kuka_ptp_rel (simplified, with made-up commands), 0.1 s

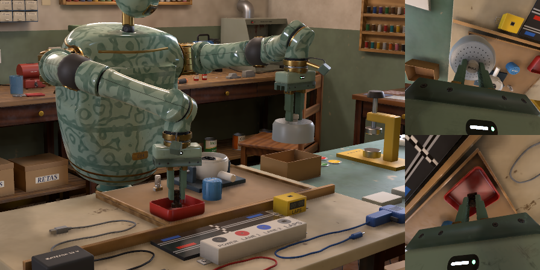R joints 107 24 -115 59 -100 89 -148, 635 -221 61, 0 -1 -100, -44 -90 0, 15. L joints 108 12 -80 42 133 -129 77, 652 160 214, 0 0 -100, 1 -100 0, 25. Torso joints 268. Base. Camera 1870 -1165 533, -75 62 -21, 64 77 1

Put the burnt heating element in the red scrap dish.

R: PTP_REL {A1 -0.54, A2 -0.18, A3 0.03, A4 -0.38, A5 -0.02, A6 -0.41, A7 0.05}
R: GRIP(0.3)
L: PTP_REL {A1 -0.01, A2 -0.07, A3 0.01, A4 -0.16, A5 -0.04, A6 0.01, A7 -0.09}
L: GRIP(0.3)
